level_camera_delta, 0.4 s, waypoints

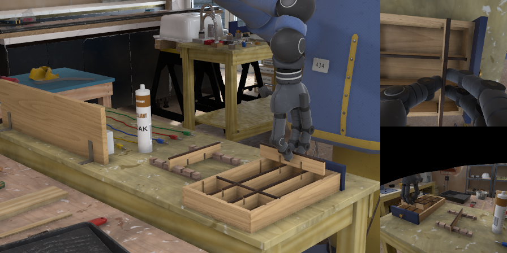R 235 459 1354, 7 99 8, 73 -10 68, 0, tips 0 -12 176, 15 10 178, -15 10 178. Camera 550, -1 28 96, 100 2 0

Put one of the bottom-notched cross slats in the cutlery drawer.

R497501500498500500500t500521489i500483492m500483492
